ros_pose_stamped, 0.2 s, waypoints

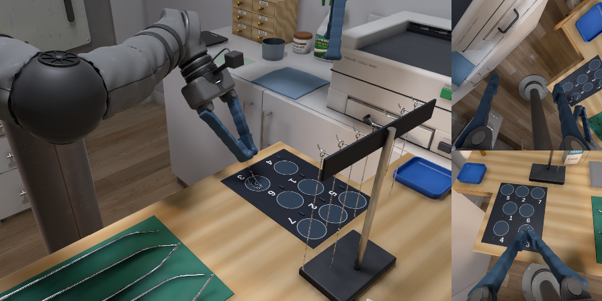R 433 153 62, 62 0 -79, 8 -100 6, 0. L 444 466 189, 0 0 -100, 44 -90 0, 124. Camera 786 -373 477, -51 67 -54, 80 60 -1
right_pose: {position: {x: 0.4333, y: 0.1535, z: 0.0621}, orientation: {x: 0.944, y: 0.046, z: 0.327, w: 0.016}}
right_gripper: {position: 0.0004}
left_pose: {position: {x: 0.4443, y: 0.4656, z: 0.1894}, orientation: {x: -0.975, y: -0.224, z: -0.001, w: 0.002}}
left_gripper: {position: 0.1240}

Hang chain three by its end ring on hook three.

right_pose: {position: {x: 0.4578, y: 0.1502, z: 0.1259}, orientation: {x: 0.903, y: 0.150, z: 0.383, w: 0.126}}
left_pose: {position: {x: 0.4443, y: 0.4654, z: 0.1896}, orientation: {x: -0.975, y: -0.224, z: -0.001, w: 0.001}}
